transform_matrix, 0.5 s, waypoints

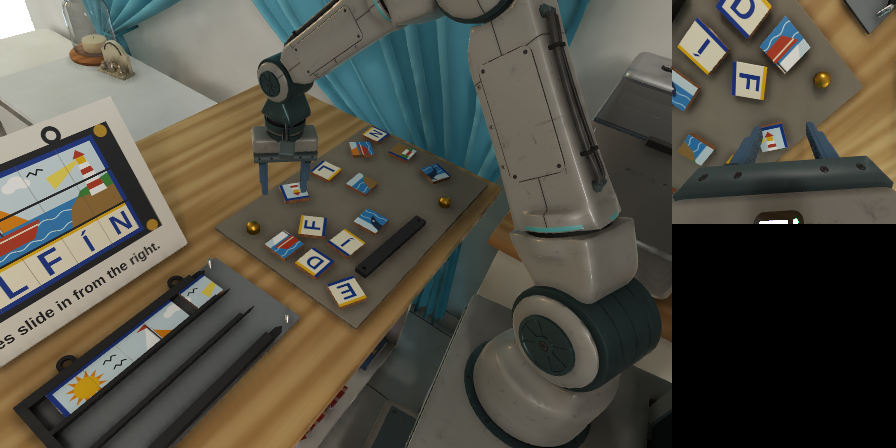R 561 -174 59, 0 0 -100, 76 65 0, 62. Camera 189 395 626, 29 -66 -70, -87 -48 9
matrix: -0.646 0.764 0.003 0.561 0.764 0.646 0.000 -0.174 -0.002 0.002 -1.000 0.059; gripper: 0.062

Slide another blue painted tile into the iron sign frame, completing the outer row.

matrix: -0.745 0.667 0.006 0.562 0.667 0.745 -0.006 -0.212 -0.008 0.000 -1.000 0.054
